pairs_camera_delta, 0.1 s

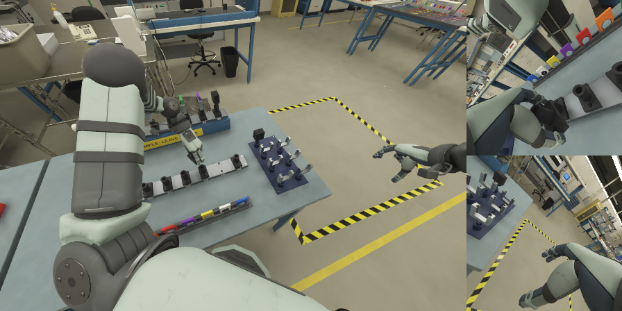R 471 35 477, 0 60 80, -2 -80 60, 73, tips 12 -3 104, 20 82 105, 5 82 105, -9 34 56. L -154 4 622, 0 59 81, -71 -57 41, 54, tips 13 -6 105, 20 -72 106, 6 -72 105, -8 -35 47. Base. Head 20 54. Camera 597, 0 -59 -81

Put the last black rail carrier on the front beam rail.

R: position x=+0 y=+0 z=+0 grip=+1 thumb thumb_x=+1 thumb_y=+0 thumb_z=+0 index index_x=+0 index_y=+0 index_z=+0 middle middle_x=+0 middle_y=+1 middle_z=+0 ring ring_x=+0 ring_y=+0 ring_z=+0 | L: position x=+43 y=+0 z=-3 rotation rx=+0.0 ry=+5.7 rz=+7.0 grip=-15 thumb thumb_x=+0 thumb_y=-11 thumb_z=-1 index index_x=+0 index_y=+3 index_z=+0 middle middle_x=+0 middle_y=+7 middle_z=-1 ring ring_x=+0 ring_y=+0 ring_z=+0 | base forward=+0 left=+0 turn_left=+0.0
